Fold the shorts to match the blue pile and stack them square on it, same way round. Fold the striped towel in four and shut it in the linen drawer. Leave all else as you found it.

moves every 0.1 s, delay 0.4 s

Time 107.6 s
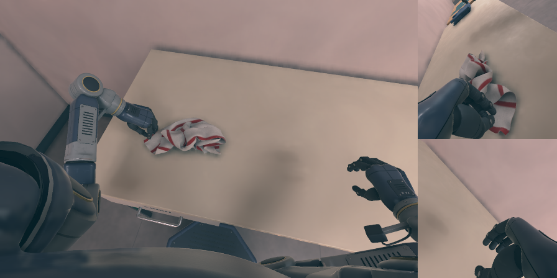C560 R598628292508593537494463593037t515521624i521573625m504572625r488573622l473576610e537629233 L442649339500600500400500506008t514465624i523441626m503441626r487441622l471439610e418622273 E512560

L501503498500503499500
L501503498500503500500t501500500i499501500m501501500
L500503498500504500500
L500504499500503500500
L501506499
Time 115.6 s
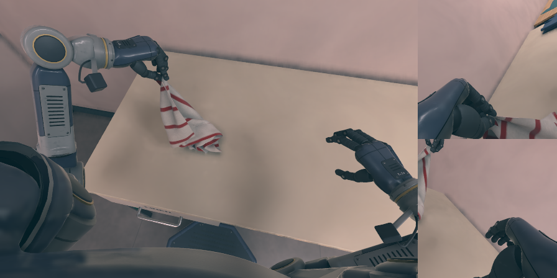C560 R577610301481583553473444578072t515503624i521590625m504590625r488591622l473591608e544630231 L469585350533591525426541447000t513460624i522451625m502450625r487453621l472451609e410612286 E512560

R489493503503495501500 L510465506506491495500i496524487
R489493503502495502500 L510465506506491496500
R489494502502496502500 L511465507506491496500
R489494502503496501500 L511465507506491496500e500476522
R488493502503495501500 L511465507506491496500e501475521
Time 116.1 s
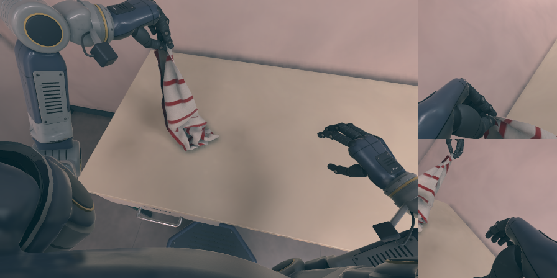C560 R571606303475580555467440573072t515503624i521590625m504590625r488591622l473591608e545630231 L474566355534585540440553440000t513460624i522451625m502450625r487453621l472451609e409603297 E512560

R488493502503495502500 L510465507506491495500
R489493503502496502500 L510465507505491495500
R490493503502496501500 L510466507505491496500
R490493502503495501500 L511466507506491496500
R489494502503495502500 L511465506506491496500
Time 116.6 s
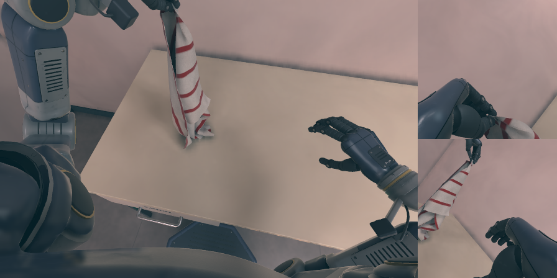C560 R564603305468576556463436567072t515503624i521590625m504590625r488591622l473591608e545630230 L480547360533577555455564438000t513460624i522451625m502450625r487453621l472451609e410590309 E512560

R488494503503496501500 L511465506506491496500
R488493503503496501500 L511465507506491496500e513471515
R489493502502495502500 L511466507506491496500e513471513
R490493502502495502500 L510468506506491496500e514474511
R494496501 L506479503504495497500
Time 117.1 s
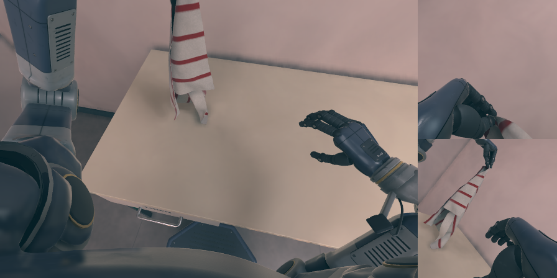C560 R558599307462573556459432560072t515503624i521590625m504590625r488591622l473591608e546631230 L485527365528568567471573438000t513460624i522451625m502450625r487453621l472451609e416574320 E512560

hold
hold
hold
hold
hold
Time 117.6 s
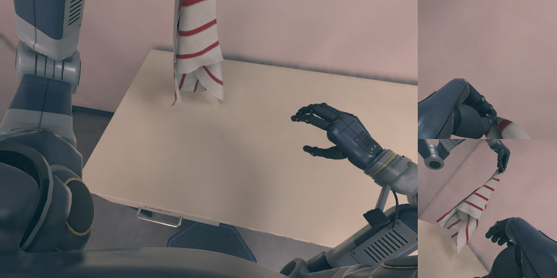C560 R553596308457571556457429556072t515503624i521590625m504590625r488591622l473591608e548631230 L489514368524562575482579441000t513460624i522451625m502450625r487453621l472451609e422562324 E512560

R501499499
R501499500
hold
R500500499
hold
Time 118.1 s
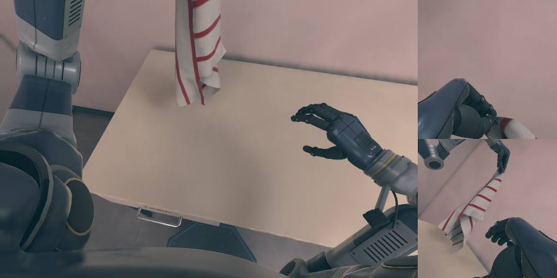C560 R553596308457571556457429556072t515503624i521590625m504590625r488591622l473591608e549631230 L489514368524562575482579441000t513460624i522451625m502450625r487453621l472451609e422563324 E512560

hold
hold
hold
hold
E500499
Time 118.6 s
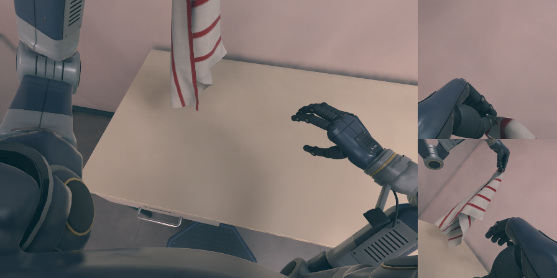C560 R554596309457571556457429556072t515503624i521590625m504590625r488591622l473591608e549631230 L489514368524562575482579441000t513460624i522451625m502450625r487453621l472451609e422563324 E512560

E500486
E500462
E500439
E500431
E500446
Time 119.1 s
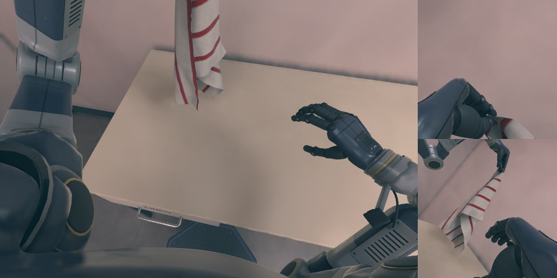C560 R554597308457571556457429556072t515503624i521590625m504590625r488591622l473591608e549631230 L489514368524562575482579441000t513460624i522451625m502450625r487453621l472451609e422563324 E512559

hold
hold
hold
hold
hold
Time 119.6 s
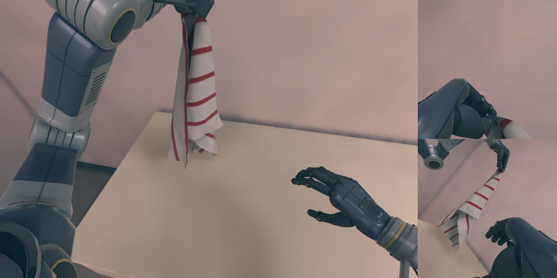C543 R554602304457571556457429556072t515503624i521590625m504590625r488591622l473591608e549637226 L489520364524562575482579441000t513460624i522451625m502450625r487453621l472451609e422569320 E512543

hold
hold
hold
hold
hold
